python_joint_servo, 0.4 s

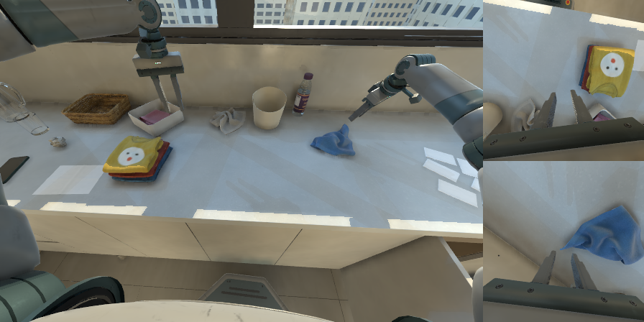R joints 87 42 -75 53 81 -75 -27, 848 -459 110, 39 7 -92, -56 81 -17, 40. L joints 119 43 -110 88 111 -91 62, 647 304 222, 0 0 -100, -34 94 0, 37. Torso joints 672. Base. Head 6 48. Camera 136 7 526, 67 7 -74, 10 -99 0
right.servo_j([1.515, 0.738, -1.316, 0.932, 1.410, -1.309, -0.463])
right.gripper.move(0.040)
left.servo_j([2.073, 0.743, -1.926, 1.541, 1.929, -1.580, 1.086])
left.gripper.move(0.037)
torso.move(0.672)
base.move(0.000, 0.000, 0.000)
head.move(0.100, 0.829)

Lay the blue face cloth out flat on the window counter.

right.servo_j([1.509, 0.727, -1.310, 0.902, 1.409, -1.292, -0.460])
